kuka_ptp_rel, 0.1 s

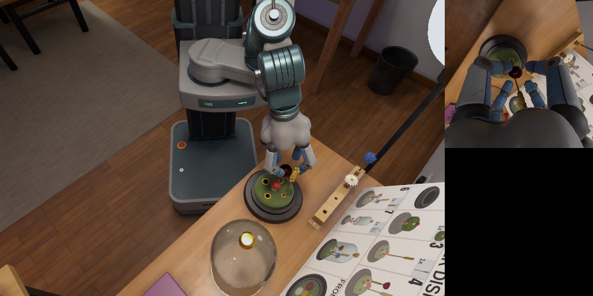R joints -66 79 -2 128 -20 45 -39, 452 167 131, 18 21 -96, 73 63 28, 42, tips 0 -31 157, 31 0 158, 0 30 158, -30 0 157. Torso joints 523. Base. Camera 790 -22 714, -56 5 -83, 7 100 1

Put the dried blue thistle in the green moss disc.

PTP_REL {A1 -2.10, A2 0.33, A3 -3.28, A4 1.32, A5 -1.05, A6 0.02, A7 2.85}
GRIP(42.1)
